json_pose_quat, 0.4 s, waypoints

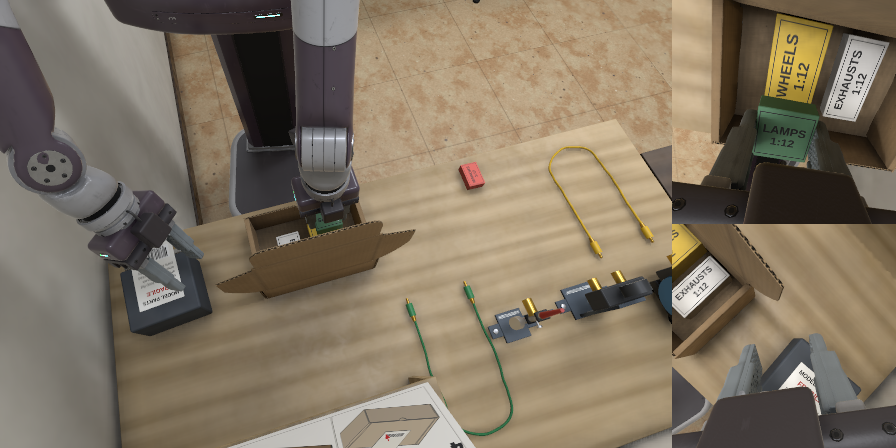R 579 -69 178, 33 36 -87, 91 -38 18, 45. L 480 151 109, 0 0 -100, 22 -97 0, 46. Base. Camera 741 140 729, -37 4 -93, 7 100 2
{"right": {"position": [0.579, -0.069, 0.178], "rotation": [0.056, -0.794, -0.554, -0.246], "gripper": 0.045}, "left": {"position": [0.480, 0.151, 0.109], "rotation": [0.000, -0.994, -0.112, -0.001], "gripper": 0.046}, "base": [0.000, 0.000, 0.000]}

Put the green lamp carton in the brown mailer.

{"right": {"position": [0.615, -0.062, 0.183], "rotation": [0.146, -0.707, -0.641, -0.259]}, "left": {"gripper": 0.039}}
